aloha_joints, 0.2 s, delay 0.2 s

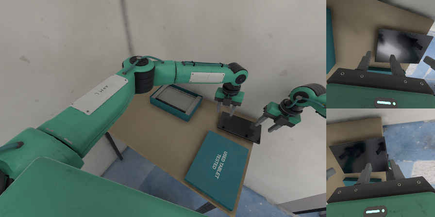R joints 90 55 -102 96 -86 71 -129, 609 -313 878, 2 15 -99, -20 -97 -15, 49. L joints 86 -3 -97 61 95 -76 50, 645 -140 884, -4 -14 -99, -22 -96 15, 49. Torso joints 613. Base. Head 17 48. Camera 132 20 1402, 64 20 -74, 29 -96 0
[1.502, -0.047, -1.689, 1.059, 1.666, -1.326, 0.865, 0.45, 1.564, 0.958, -1.781, 1.677, -1.498, 1.241, -2.246, 0.45, 0.613, 0.000, 0.000, 0.000, 0.299, 0.836]

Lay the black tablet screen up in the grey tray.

[1.491, -0.072, -1.688, 1.032, 1.658, -1.312, 0.893, 0.45, 1.567, 0.958, -1.781, 1.679, -1.498, 1.243, -2.242, 0.45, 0.612, 0.000, 0.000, 0.000, 0.299, 0.835]
